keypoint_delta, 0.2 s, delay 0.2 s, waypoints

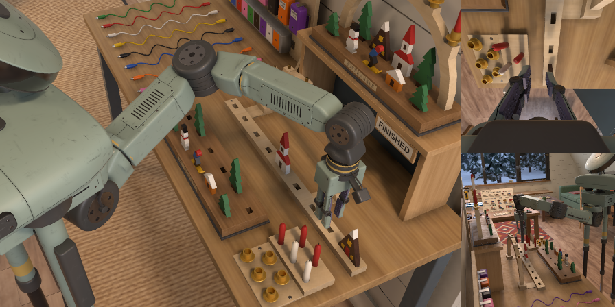R 221 868 730, 0 100 0, 90 0 43, 28. Base. Camera 1004, 0 69 72, 100 -1 0

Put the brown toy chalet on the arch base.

R551500475500500501500499500 B500500500
